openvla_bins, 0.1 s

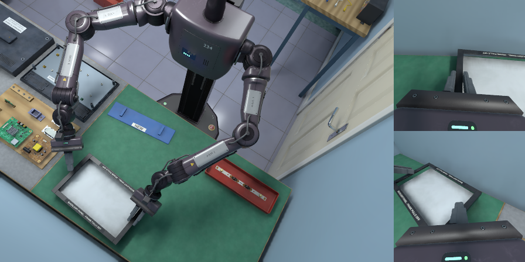R -502 145 1209, 3 98 21, -98 7 -20, 0. L -251 350 1197, -57 80 19, -79 -60 12, 17. Base. Camera 1331, 17 -40 -90

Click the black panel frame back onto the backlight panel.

129 129 128 128 128 128 0 129 129 128 128 128 128 0 128 128 128
